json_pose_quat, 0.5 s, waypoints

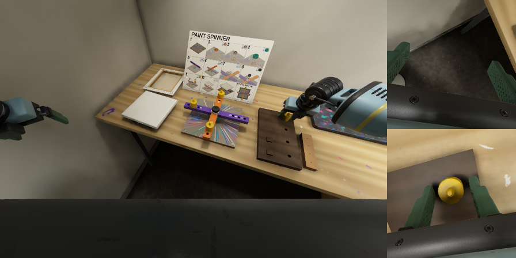R 592 -450 40, 33 -12 -94, -34 -94 0, 48. L 404 461 191, 38 22 -90, 51 -86 0, 110. Base. Head 0 53. Camera 163 0 505, 60 0 -80, 0 -100 0
{"right": {"position": [0.592, -0.450, 0.040], "rotation": [0.029, 0.969, -0.170, 0.177], "gripper": 0.048}, "left": {"position": [0.404, 0.461, 0.191], "rotation": [0.057, -0.940, -0.256, -0.216], "gripper": 0.110}, "base": [0.000, 0.000, 0.000], "head": [0.000, 0.924]}

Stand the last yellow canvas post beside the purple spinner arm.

{"right": {"position": [0.592, -0.450, 0.045], "gripper": 0.000}}
